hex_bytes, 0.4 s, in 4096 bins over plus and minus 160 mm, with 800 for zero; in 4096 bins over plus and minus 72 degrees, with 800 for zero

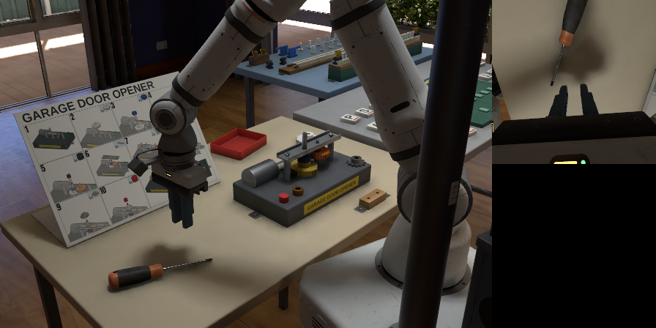R -141 557 902, -1 100 -1, -74 0 68, 21. Base. Camera 645, -1 44 90, 100 3 0

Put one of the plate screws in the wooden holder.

34478A6C78027F9629CFB800800800
